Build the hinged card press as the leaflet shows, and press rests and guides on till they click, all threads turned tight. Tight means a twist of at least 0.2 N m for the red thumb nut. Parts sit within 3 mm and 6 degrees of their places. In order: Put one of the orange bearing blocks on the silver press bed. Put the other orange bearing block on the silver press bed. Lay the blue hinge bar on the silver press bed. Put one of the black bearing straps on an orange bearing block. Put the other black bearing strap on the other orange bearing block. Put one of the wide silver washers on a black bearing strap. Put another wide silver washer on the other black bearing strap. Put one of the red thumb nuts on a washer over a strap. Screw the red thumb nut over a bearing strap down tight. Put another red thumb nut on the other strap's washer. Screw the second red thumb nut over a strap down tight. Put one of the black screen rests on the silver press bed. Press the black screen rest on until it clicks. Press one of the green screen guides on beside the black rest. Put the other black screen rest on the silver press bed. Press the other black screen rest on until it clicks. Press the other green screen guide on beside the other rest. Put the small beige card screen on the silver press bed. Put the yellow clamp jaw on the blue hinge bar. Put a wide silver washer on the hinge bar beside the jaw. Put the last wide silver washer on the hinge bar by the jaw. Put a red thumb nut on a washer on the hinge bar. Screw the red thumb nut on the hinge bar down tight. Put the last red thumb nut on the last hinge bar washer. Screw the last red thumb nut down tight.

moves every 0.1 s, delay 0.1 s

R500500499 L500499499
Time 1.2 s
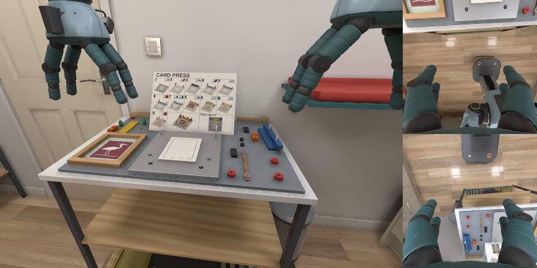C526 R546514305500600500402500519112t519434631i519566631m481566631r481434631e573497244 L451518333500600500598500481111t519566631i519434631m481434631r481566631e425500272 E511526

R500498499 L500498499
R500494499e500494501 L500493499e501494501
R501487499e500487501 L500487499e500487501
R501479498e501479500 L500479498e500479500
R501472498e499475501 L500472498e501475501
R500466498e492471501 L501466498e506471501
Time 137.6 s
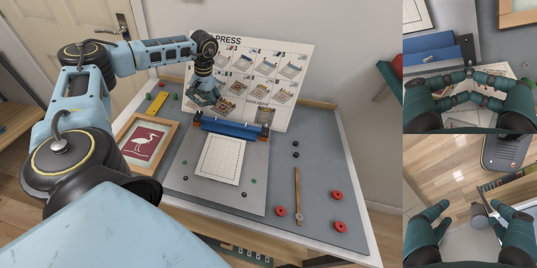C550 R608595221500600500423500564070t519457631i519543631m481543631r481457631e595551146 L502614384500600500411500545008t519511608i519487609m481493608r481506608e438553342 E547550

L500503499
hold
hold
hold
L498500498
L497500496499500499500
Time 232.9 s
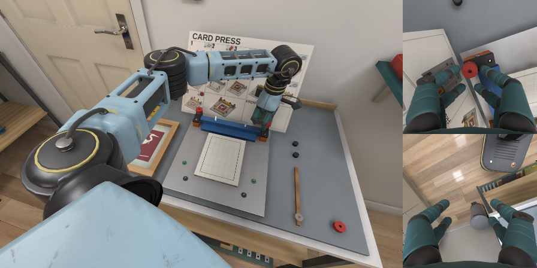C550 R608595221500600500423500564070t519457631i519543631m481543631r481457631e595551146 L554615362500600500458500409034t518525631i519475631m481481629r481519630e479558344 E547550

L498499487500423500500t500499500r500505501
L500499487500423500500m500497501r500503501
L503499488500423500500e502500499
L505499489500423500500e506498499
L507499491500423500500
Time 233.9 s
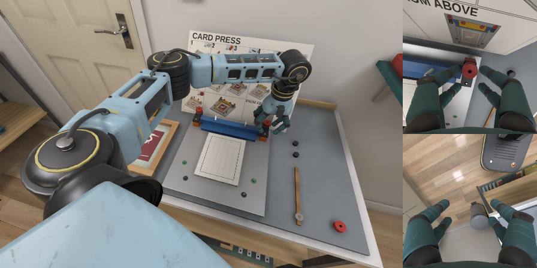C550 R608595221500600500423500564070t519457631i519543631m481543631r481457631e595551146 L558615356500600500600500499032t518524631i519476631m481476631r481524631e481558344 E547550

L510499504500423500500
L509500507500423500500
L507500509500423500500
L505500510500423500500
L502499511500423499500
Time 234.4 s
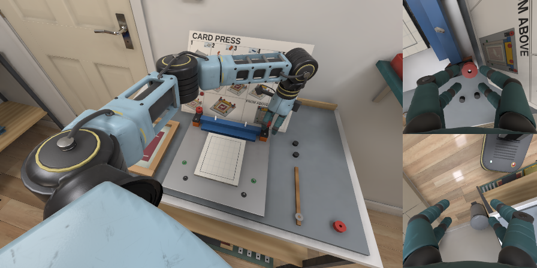C550 R608595221500600500423500564070t519457631i519543631m481543631r481457631e595551146 L562615358500600500551500586032t518524631i519476631m481476631r481524631e486559342 E547550

L500499512500423499500
L497499512500423499500
L495500512500422500500
L493500510500422500500
L491500509500422500500
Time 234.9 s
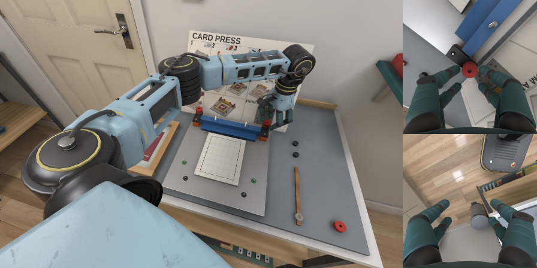C550 R608595221500600500423500564070t519457631i519543631m481543631r481457631e595551146 L562615363500600500450500587032t518524631i519476631m481476631r481524631e488560341 E547550

L489499507500423500500
L488499505500427500500
L490499502500446500500
hold
hold
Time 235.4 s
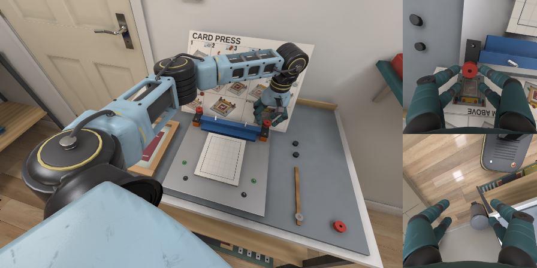C550 R608595221500600500423500564070t519457631i519543631m481543631r481457631e595551146 L558615365500600500400500509032t518524631i519476631m481476631r481524631e485561342 E547550

hold
hold
hold
L499500500500503500500t500495500i500506500m500505500r500494500
L500500500500508500500t500496500i500505499m500504499r500495499
L502500499500521500500t500487495i500521492m500521492r500478492
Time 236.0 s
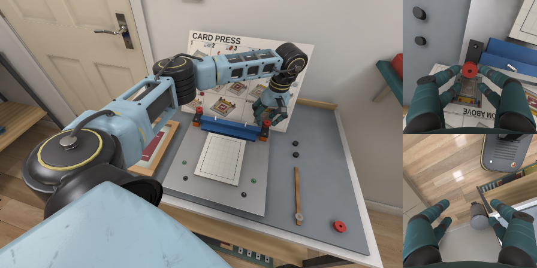C550 R608595221500600500423500564070t519457631i519543631m481543631r481457631e595551146 L558615365500600500400500506027t518522631i519478631m481478631r481522631e485561342 E547550

L505499498500535500500t500496500i500500501m500504500r500495500
L507499497500552500500t500502501i500498501m500501502r500498502
L508499494500564500500m500498503r500503503
L508499492500572500500t500492497i500515495m500510497r500490496
L507500491500575500500t500477490i500534483m500530483r500470482
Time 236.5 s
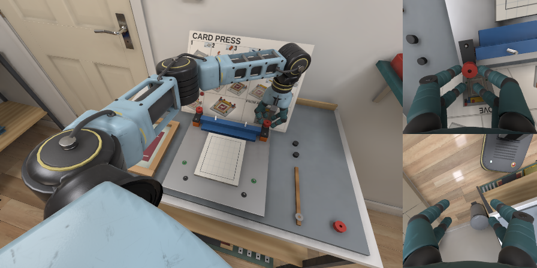C550 R608595221500600500423500564070t519457631i519543631m481543631r481457631e595551146 L560615364500600500415500552025t519520631i519479631m481485630r481514631e487560341 E547550

L505499489500577500500t500468481i500546467m500540468r500460467
L502499488500578500500t500468482i500546466m500534471r500466471
L500499487500578500500
L497499487500578500500
L495499488500577500500
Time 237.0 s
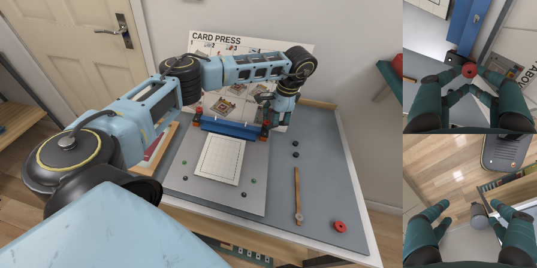C550 R608595221500600500423500564070t519457631i519543631m481543631r481457631e595551146 L562615360500600500502500600018t519517629i519482631m481495627r481504626e488560341 E547550

L492499489500577500500
L490499490500577500500
L488499492500577500500
L487499495500577500500e487496504
L486499497500577500500e487496504
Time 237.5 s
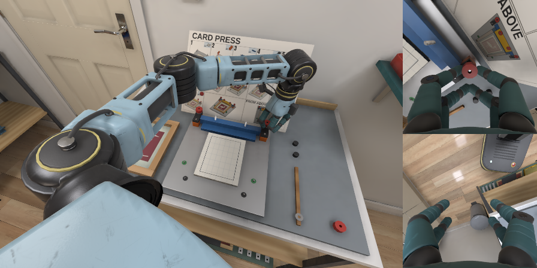C550 R608595221500600500423500564070t519457631i519543631m481543631r481457631e595551146 L560615356500600500588500548018t519517629i519482631m481495627r481504626e484559342 E547550

L486499500500578500500e489494504
L486499503500578500500e488497503
L487499505500577500500e490497503
L489499507500575500500
L491499508500567500500
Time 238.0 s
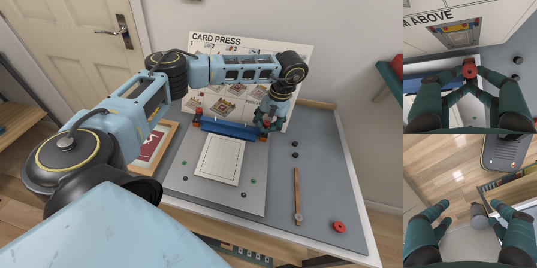C550 R608596221500600500423500564070t519457631i519543631m481543631r481457631e595551146 L555616356500600500585500448018t519517629i519482631m481495627r481504626e479558344 E547550

L493499508500558500500
L495499507500550500500
L496499507500546500500
L497499507500545500500
L498499507500544500500
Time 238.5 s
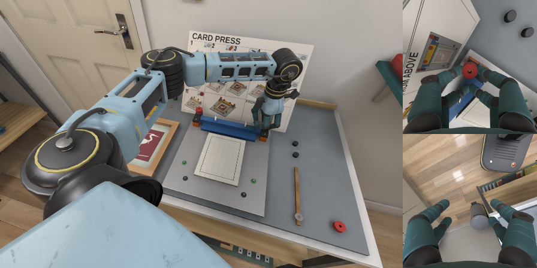C550 R608595221500600500423500564070t519457631i519543631m481543631r481457631e595551146 L553615359500600500521500402018t519517629i519482631m481495627r481504626e478558344 E547550

L499499507500544500500
L500499507500544500500
L501499507500544500500
L502499507500544500500i500546465
L502499506500544500500
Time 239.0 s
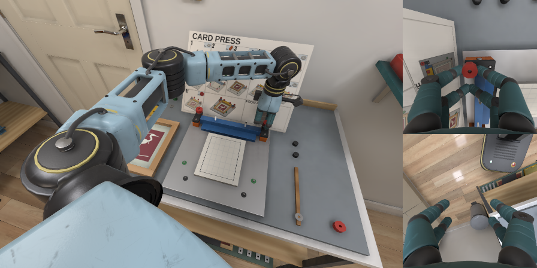C550 R608595221500600500423500564070t519457631i519543631m481543631r481457631e595551146 L554615362500600500457500410018t519517629i519482631m481495627r481504626e479557344 E547550

L503499506500544500500
L504499505500544500500
L504499504500542500500
L503499503500531500500
hold
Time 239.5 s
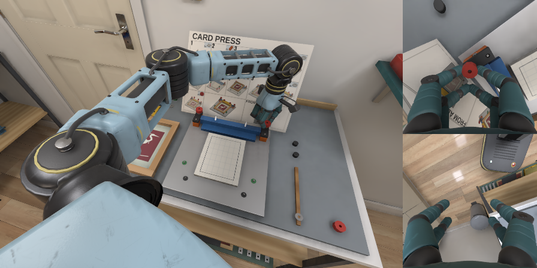C550 R608595221500600500423500564070t519457631i519543631m481543631r481457631e595551146 L555615364500600500414500449018t519517629i519482631m481495627r481504626e481557344 E547550

hold
hold
L499499500500501500500
hold
Lt500476488i500538476m500527480r500473480
L498499500500497500500t500491497i500515495m500510495r500490495
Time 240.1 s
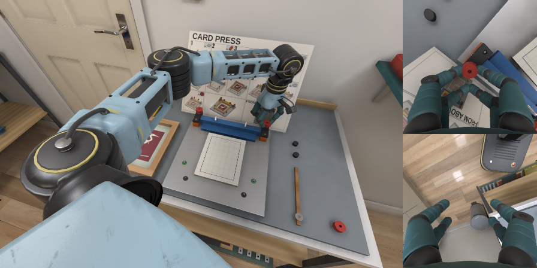C550 R608595221500600500423500564070t519457631i519543631m481543631r481457631e595551146 L556615364500600500409500458018t519517629i519482631m481495627r481504626e482557344 E547550

L498499499500492500500t500501500i500499500m500499500r500501500
L496499498500479500500t500503500i500497500m500497500r500503500
L494500496500465500500t500504500i500495500m500496500r500505500
L493500494500450499500t500506500i500495500m500489502r500512502
L492499492500440499500t499505501i500497500m500487503r500514503
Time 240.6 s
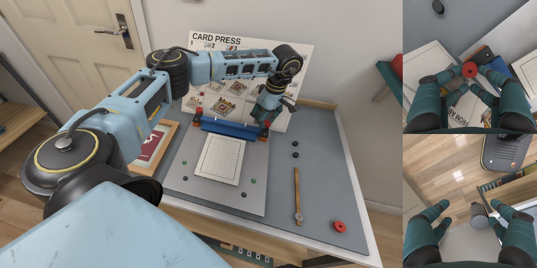C550 R608595221500600500423500564070t519457631i519543631m481543631r481457631e595551146 L555615364500600501422500437027t519521630i519478631m481491628r481509627e481557344 E547550

L493499490499434499500t499501501m500488503r500512503
L495499490499432500500r500508502
L497499489499431500500m500496501
L499499488499430500500
L501499488500430500500m500498500r500502500e502497500
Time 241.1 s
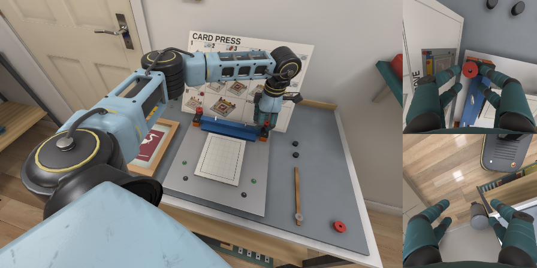C550 R608595221500600500423500564070t519457631i519543631m481543631r481457631e595551146 L553615360500600500500500400031t518524631i519476631m481477631r481522631e478558344 E547550

L503499489500430500500t500501500e504499499
L505499490500430500500e507498499
L506499492500433500500e507501498
L505499495500451500500
L503499497500471500500
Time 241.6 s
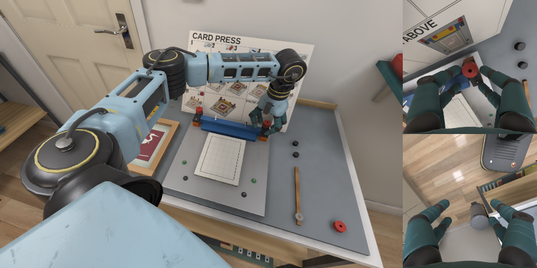C550 R608595221500600500423500564070t519457631i519543631m481543631r481457631e595551146 L555615356500600500580500440032t518524631i519476631m481476631r481524631e479557344 E547550

hold
hold
hold
hold
L498500500500503500500t500494500i500506500m500505500r500495500
L498499501500508500500t500495499i500505499m500504499r500496499
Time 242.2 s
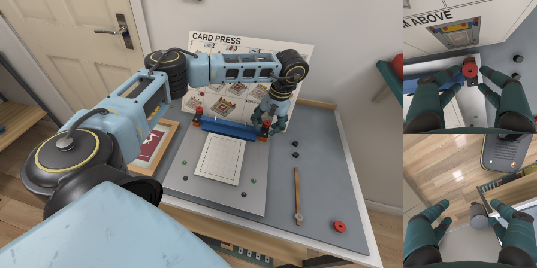C550 R608595221500600500423500564070t519457631i519543631m481543631r481457631e595551146 L556615356500600500589500455031t518524631i519476631m481476631r481524631e480558344 E547550

L496499502500521500500t500486496i500521493m500521493r500479493
L494499503500534499500t500501500i500499500m500504500r500496500
L494499504500541499500i500498501m500501502r500499502
L494499505500543499500m500498504r500502504
L495500505500543500500t500497500i500505499m500502500r500498500
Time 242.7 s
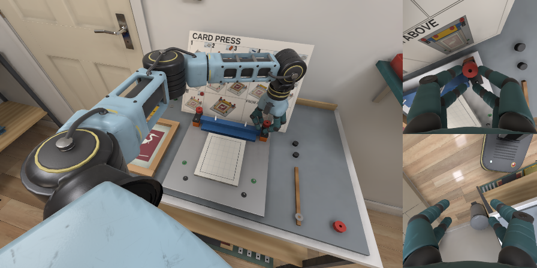C550 R608595221500600500423500564070t519457631i519543631m481543631r481457631e595551146 L555615357500600500572500431025t518521631i519480631m481486630r481514629e479558344 E547550

L496500506500542500500t500482494i500526489m500523489r500477489
L496500506500542500500t500496500i500504500m500501500r500499500
L497499506500542500500t500493498i500513496m500509497r500491497
L498499507500542500500t500480491i500531484m500523486r500478487
L499500507500542500500t500468482i500545467m500537469r500464470
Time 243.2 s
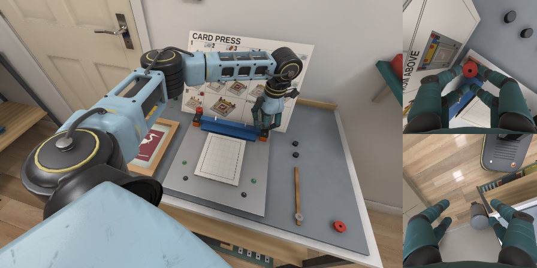C550 R608595221500600500423500564070t519457631i519543631m481543631r481457631e595551146 L553615359500600500523500403022t519519631i519481631m481492629r481507629e478558345 E547550

L501500507500542500500t500469481i500545465m500536468r500465469
L503499506501542499500t500468481i500545465m500536468r500464468
L504499506501542499500t500469482i500544466r500464469
L505499505500543499500
L506499504500543500500
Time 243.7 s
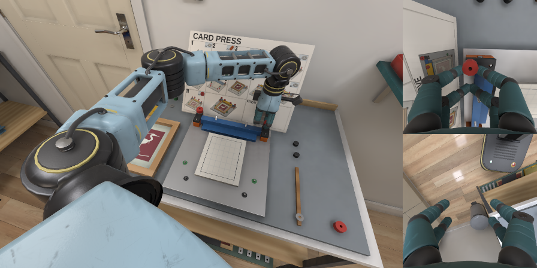C550 R608595221500600500423500564070t519457631i519543631m481543631r481457631e596551146 L553615362500600500467500406016t519517629i519484630m481495628r481505627e479557344 E547550

L507499503500543500500
L507499502500543500500
L507499501500541500500
L507499499500534500500
L506498498500526500500
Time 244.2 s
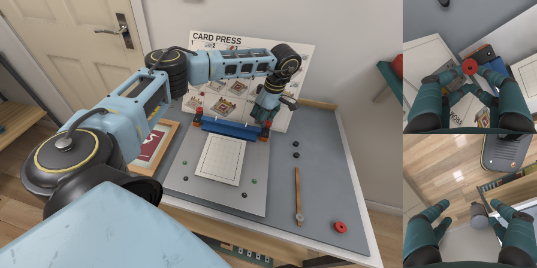C550 R608595221500600500423500564070t519457631i519543631m481543631r481457631e596551145 L555615364500600500422500438016t519516629i519484630m481495628r481505628e481557343 E547550

L505498497500520500500
L504499496500517500500
L499499498500497500500
hold
L499499497500492500500
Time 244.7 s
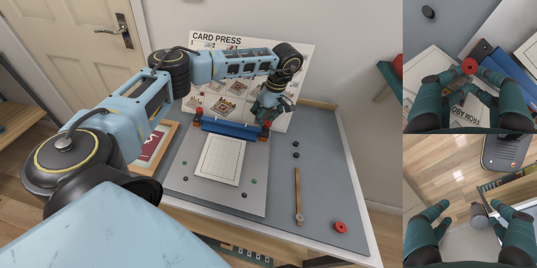C550 R608595221500600500423500564070t519457631i519543631m481543631r481457631e595551145 L556615365500600500408500460016t519516629i519484630m481495628r481505628e482557343 E547550

L500499497
hold
L500499497500499500500t500478490i501534479m500528480r500473480
L500499497500497500500t500493498i500511496m500509496r500491496
L499499496500491500500t500501500i500499500m500499500r500501500
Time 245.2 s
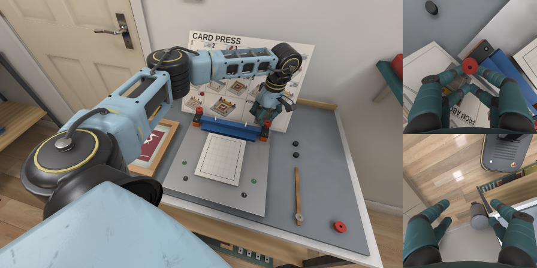C550 R608595221500600500423500564070t519457631i519543631m481543631r481457631e595551146 L555615365500600500412500452016t519517629i519484630m481495628r481505628e482557343 E547550

L497498494500478500500t500503500i500497500m500497500r500503500
L495499491500465500500t500505500i500495500m500494500r500506500
L495499489500453500500t500508501i500494500m500487502r500513502
L495499488500447500500t500508501i500494500m500486502r500514502
L497498489500444500500t500502501i500497500m500489502r500511502
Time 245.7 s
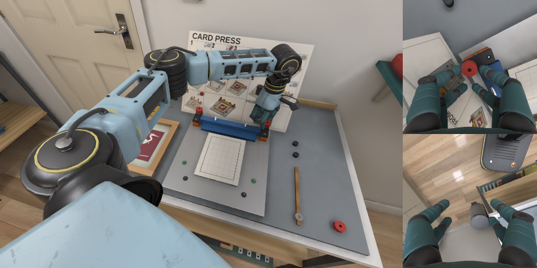C550 R608595221500600500423500564070t519457631i519543631m481543631r481457631e595551146 L554615363500600500442500419033t519525630i519476631m481483630r481517630e479557344 E547550

L498499490500447499500i500499500m500493501r500507501
L499499493500461499500r500504501
Li500501500
hold
hold
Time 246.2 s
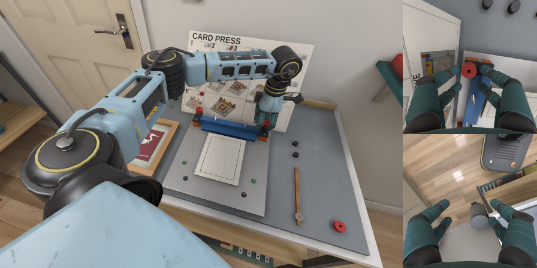C550 R608595221500600500423500564070t519457631i519543631m481543631r481457631e595551146 L554615360500600500486500401033t519524631i519475631m481477631r481523631e478558344 E547550

hold
hold
Lt500493500i500506500m500507500r500493500
Lt500497499i500505499m500505499r500494499
Lt500485495i500522492m500523491r500477491
Lt500476488i500537479m500536479r500464479
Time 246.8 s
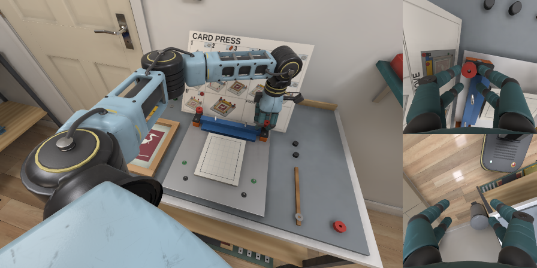C550 R608595221500600500423500564070t519457631i519543631m481543631r481457631e595551146 L554615360500600500488500401025t519520630i519479631m481482630r481518630e478558344 E547550

Lt500475487i500540475m500535477r500465477
Lt500474486i500541473
Lt499473485i500543469m500528478r500472478
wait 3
L497498499500501500500
L497498500500504500500
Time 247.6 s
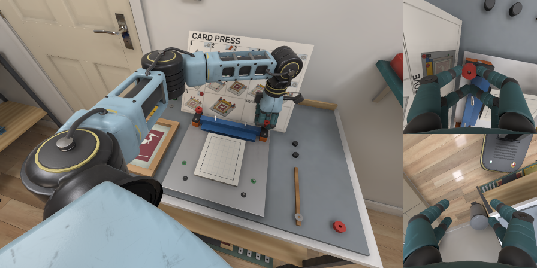C550 R607595221500600500423500564070t519457631i519543631m481543631r481457631e595551146 L554615360500600500488500401018t519516628i519482630m481495625r481505625e478558344 E547550

L497498500500508500500
L498498501500511500500
L498498501500513500500
L498498501500513500500
L498499501500513500500
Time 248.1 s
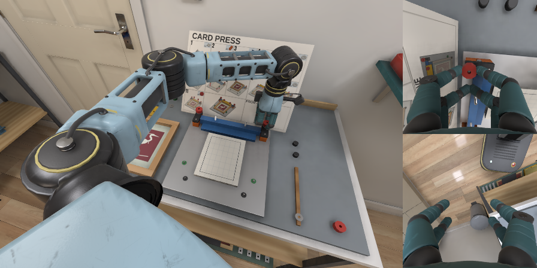C550 R607595221500600500423500564070t519457631i519543631m481543631r481457631e595551146 L554615361500600501477501403018t519516628i519482630m481495625r481505625e478558344 E547550

L499499501499513500500
L500499501499514500500
L500498501500514500500
L500498501500513500500
L500498501500511500500
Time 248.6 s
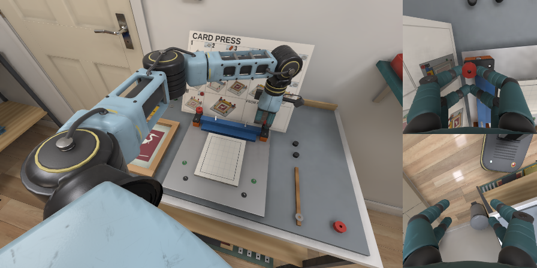C550 R608595221500600500423500564070t519457631i519543631m481543631r481457631e595551146 L554615361500600500460500408018t519516628i519482630m481495625r481505625e479558344 E547550

L499498500500508500500
L499499500500506500500
L499499500500505499500
L499499500500505499500
L499499500500505499500
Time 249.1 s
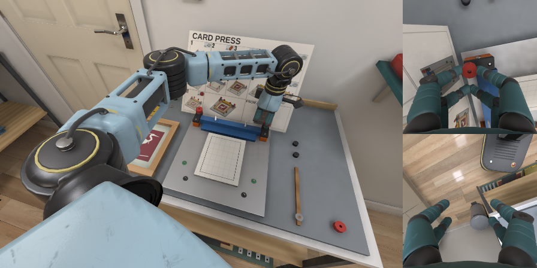C550 R608595221500600500423500564070t519457631i519543631m481543631r481457631e595551146 L554615362500600500451500413018t519516628i519482630m481495625r481505625e479558344 E547550

L499499500500505500500
L500499500500505500500
L499499499500499500500
hold
hold
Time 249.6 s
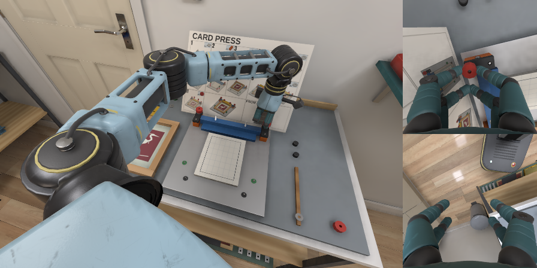C550 R608595221500600500423500564070t519457631i519543631m481543631r481457631e595551146 L554615362500600500450500413018t519516628i519482630m481495625r481505625e479558344 E547550

hold
hold
L499497500t500486495i500525488m500516491r500484491
L499495500t501500500i500501500m500501500r500501500
L499492499t500502500i500498500m500498500r500502500
L500489498500499500500t499503500i500496500m500496500r500504500
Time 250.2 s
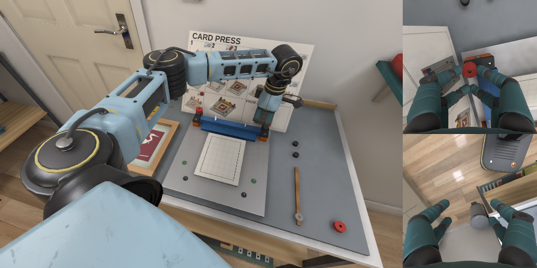C550 R608595221500600500423500564070t519457631i519543631m481543631r481457631e595551146 L554614362500600500450500413022t520519629i519480630m481494626r481507626e479557344 E547550

L504483492500495500500t499502500
L511479484500488500500t500502500
L522480471500478500500t500502501m500491503r500509503
L531484460500469500500t500503501i500498500m500488504r500512504
L537492452500462500500t500503502i500498501m500488504r500512504
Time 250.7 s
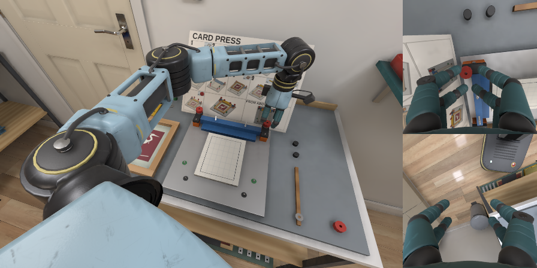C550 R608595221500600500423500564070t519457631i519543631m481543631r481457631e595551146 L558608357500600500464500407027t519521629i519478630m481487627r481513627e482555344 E547550

L540500448500460499500t500503501i500498501m500491503r500509503
L537513450500461499500t500502501m500494502
L533525456499466499500r500503501
L523532469499475499500
L514533481499485499500r500501500
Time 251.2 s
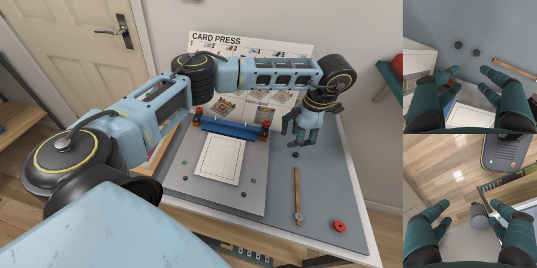C550 R608595221500600500423500564070t519457631i519543631m481543631r481457631e595551146 L573611338500600500513500401033t519525631i519475631m481476631r481524631e495557338 E547550

L506528491500492499500m500499500r500501500
L501521496
L499513499
L498509500
L499506500
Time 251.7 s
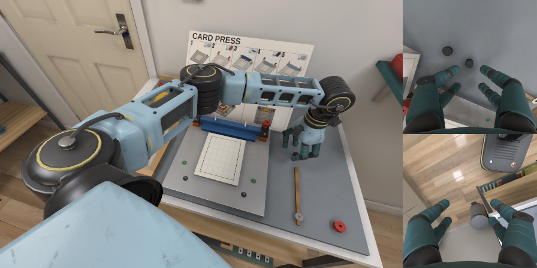C550 R608595221500600500423500564070t519457631i519543631m481543631r481457631e595551146 L576621335500600500523500403033t519525631i519475631m481475631r481525631e499561335 E547550

hold
hold
hold
L498500500
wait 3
L499506500
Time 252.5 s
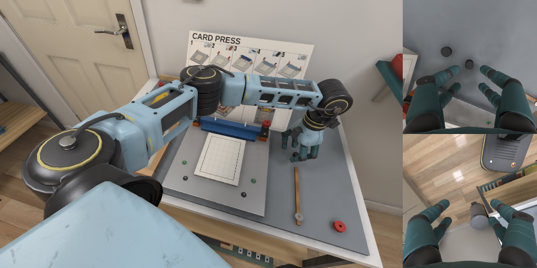C550 R608595221500600500423500564070t519457631i519543631m481543631r481457631e595551146 L576622335500600500523500403033t519525631i519475631m481475631r481525631e499562335 E547550

L499512501
L499515501
L498514500
L498509500
hold
